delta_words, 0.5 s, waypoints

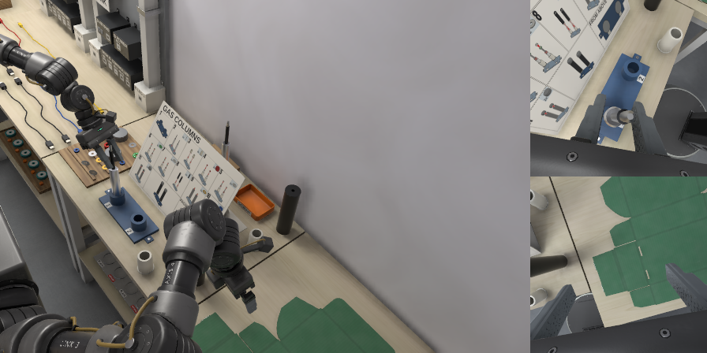R 53 924 553, 21 97 15, 59 0 -81, 110. L -322 1056 1032, 48 82 -32, -56 0 -83, 32. Camera 1255, 9 72 69, 99 -13 0

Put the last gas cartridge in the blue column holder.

R right 0 L left 29 up 61 away 25 ccw 1
